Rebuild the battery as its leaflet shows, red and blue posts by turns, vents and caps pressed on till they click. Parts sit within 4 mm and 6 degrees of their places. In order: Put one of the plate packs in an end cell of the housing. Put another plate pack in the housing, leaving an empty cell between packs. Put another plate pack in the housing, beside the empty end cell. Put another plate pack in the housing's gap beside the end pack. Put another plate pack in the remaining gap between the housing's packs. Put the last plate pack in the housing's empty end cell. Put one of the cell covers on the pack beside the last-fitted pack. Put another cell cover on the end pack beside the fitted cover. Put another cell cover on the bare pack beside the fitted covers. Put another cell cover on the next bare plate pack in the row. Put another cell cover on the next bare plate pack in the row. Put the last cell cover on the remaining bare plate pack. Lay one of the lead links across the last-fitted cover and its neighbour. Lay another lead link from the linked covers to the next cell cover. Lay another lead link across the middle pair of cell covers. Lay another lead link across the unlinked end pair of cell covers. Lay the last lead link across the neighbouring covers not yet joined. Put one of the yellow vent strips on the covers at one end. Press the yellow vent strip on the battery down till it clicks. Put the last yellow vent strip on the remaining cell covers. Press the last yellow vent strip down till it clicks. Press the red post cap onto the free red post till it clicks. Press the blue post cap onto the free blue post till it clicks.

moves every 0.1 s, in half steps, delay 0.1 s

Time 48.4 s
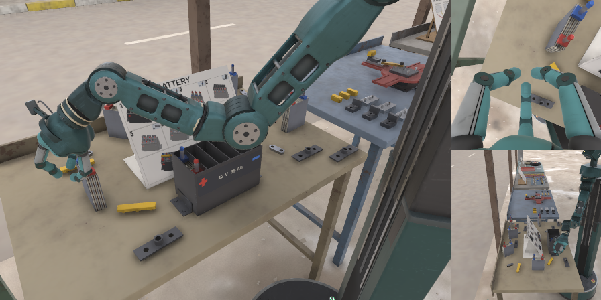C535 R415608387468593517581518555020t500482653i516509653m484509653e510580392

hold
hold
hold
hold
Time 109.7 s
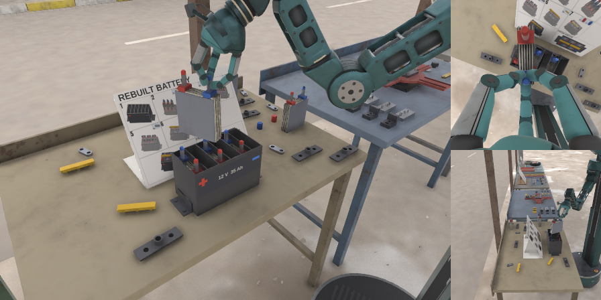C535 R490571423469593519584518551005t500490652i508505653m488507652e566569416

R503492494501500504500i456480451m541481464
R506490500i456479451m541481465
Ri456480451m541481465
Ri456480451m541481465
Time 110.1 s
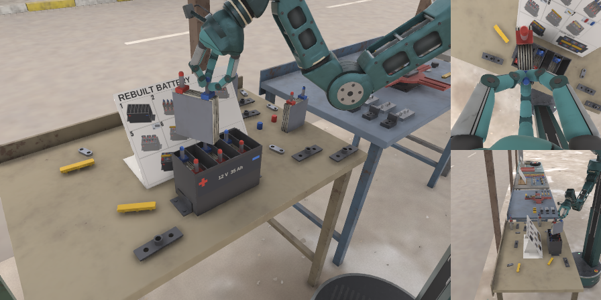C535 R489571422469593519584518551005t500491652i508505653m488507652e566570416

Ri456480451m541481465
Ri456480451m541481465
Ri456480451m541481465
R504492499i456480451m541481465 B500500500
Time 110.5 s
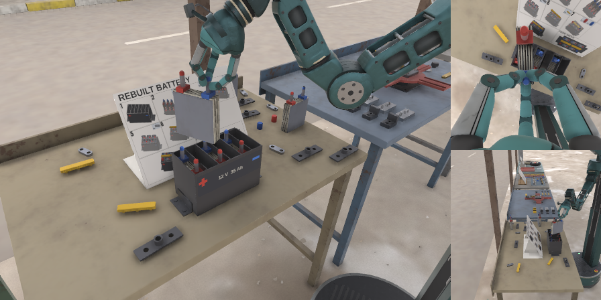C535 R489571422469593519584518551005t500491652i508505653m488507652e566570416

R506496500501506504500i456480451m541481465
R506502500501512504500i456480451m541481465
R501508499501518501500i456480451m541481465
R500514497501524501500i456480451m541481465
